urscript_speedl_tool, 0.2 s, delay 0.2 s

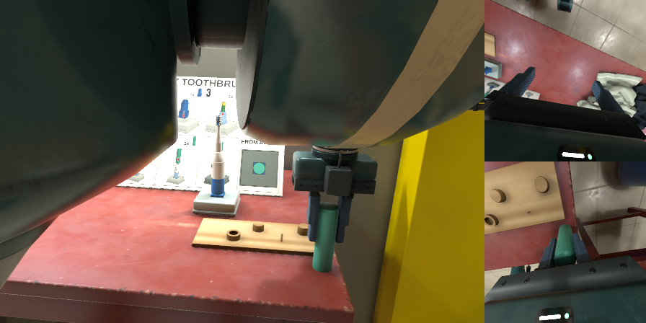R 135 241 459, 0 100 -1, 100 0 -5, 29. L -394 7 474, 0 100 0, -100 0 -6, 110. Base. Camera 301, 1 28 96, 100 -3 0

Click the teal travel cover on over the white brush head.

speedl(in_tool([0.031, -0.029, -0.128, 0.00, 0.00, 0.00]), a=5) # right
rq_move(253) # right
speedl(in_tool([0.000, 0.000, 0.000, 0.00, 0.00, 0.00]), a=5) # left
rq_move(0) # left
set_base([0.000, 0.000, 0.00])
